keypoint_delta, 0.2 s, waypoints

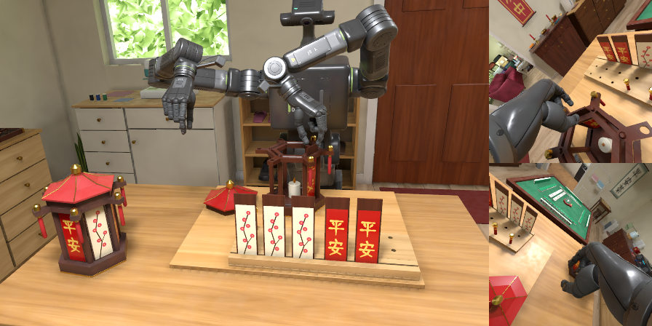R -179 300 1053, -1 100 -6, -20 -6 -98, 19, tips 15 23 124, 15 71 126, 7 43 74, -10 40 66, -22 39 60. L 170 356 1043, 7 100 -5, -82 9 56, 11, tips 15 -29 124, 15 -65 125, 7 -44 71, -10 -40 64, -22 -40 58. Base. Camera 589, -2 37 93, 100 6 0

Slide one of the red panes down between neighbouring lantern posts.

R500500500499500496501500505t500500500i499499500m500500500r500500500l500500500 L501507499506499497493501505t499494500i500505500m500500503r500500502l500501502 B500500500
